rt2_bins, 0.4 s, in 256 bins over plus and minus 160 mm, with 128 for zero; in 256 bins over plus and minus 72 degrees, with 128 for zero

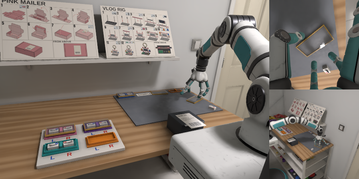R 694 -333 60, 4 0 -100, -94 -33 -3, 81, tips 0 -49 147, 112 -37 130, 28 39 147, -29 39 147, -108 -35 133. Base. Camera -149 446 453, 87 -36 -34, -37 -93 4

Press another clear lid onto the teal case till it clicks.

0 127 128 124 129 131 133 122 128 128 128 128 128 128 128 128 127 128 128 128 130 128 130 128 128 128
